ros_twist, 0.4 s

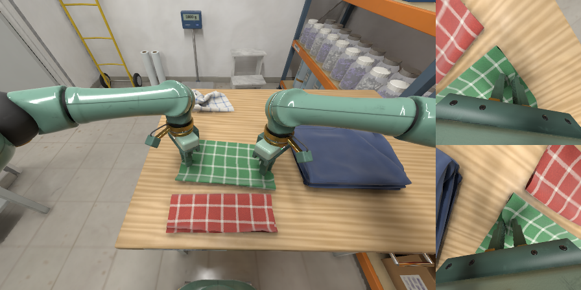R 458 -145 825, -13 2 -99, -65 76 10, 16. L 490 100 824, -14 1 -99, 81 58 -11, 17. Base. Head 0 50. Camera 195 0 1251, 64 0 -77, 0 -100 0

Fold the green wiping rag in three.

right_twist: {linear: {x: 0.016, y: -0.022, z: -0.002}, angular: {x: -0.02, y: -0.11, z: 0.00}}
right_gripper: {position: 0.016}
left_twist: {linear: {x: 0.021, y: 0.017, z: -0.002}, angular: {x: 0.00, y: -0.11, z: 0.00}}
left_gripper: {position: 0.016}
cmd_vel: {linear: {x: 0.000, y: 0.000}, angular: {z: 0.000}}
head: {pan: 0.00, tilt: 0.00}
